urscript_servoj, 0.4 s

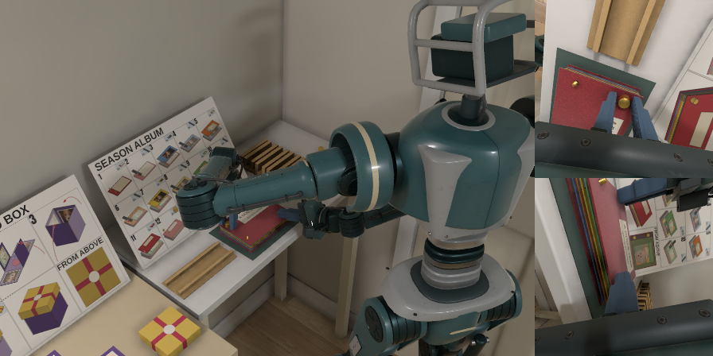R joints 34 -11 -98 78 -38 -53 -6, 342 281 43, 70 65 -29, 21 20 96, 0. L joints 9 82 -31 110 -105 71 156, 343 432 46, 1 0 -100, 75 66 1, 23. Torso joints 474. Base. Camera -865 652 1155, 76 -21 -62, -26 -96 0
servoj([0.5899, -0.1905, -1.7120, 1.3584, -0.6626, -0.9257, -0.1051]) # right
rq_move(255) # right
servoj([0.1560, 1.4370, -0.5447, 1.9147, -1.8382, 1.2439, 2.7261]) # left
rq_move(202) # left
set_torso([0.474])
set_base([0.000, 0.000, 0.0000])

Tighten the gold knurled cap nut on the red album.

servoj([0.5901, -0.1911, -1.7119, 1.3556, -0.6586, -0.9247, -0.1062]) # right
servoj([0.1561, 1.4372, -0.5446, 1.9136, -1.8363, 1.2434, 2.7237]) # left
rq_move(255) # left
set_base([0.000, 0.000, -0.0002])
